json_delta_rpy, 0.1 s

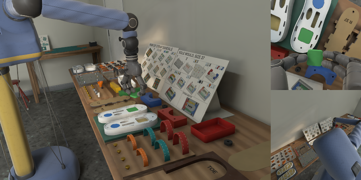R 483 -848 73, -1 0 -100, -18 98 1, 40, tips 0 -35 159, 15 29 160, -15 28 160. Base. Camera -34 -1858 474, 43 84 -32, 87 -48 -9

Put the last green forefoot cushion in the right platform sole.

{"arm": {"position": {"x": -9.2, "y": -22.4, "z": 0.4}, "rotation": {"roll": -0.1, "pitch": 0.2, "yaw": -2.3}, "grip": 0.17}}
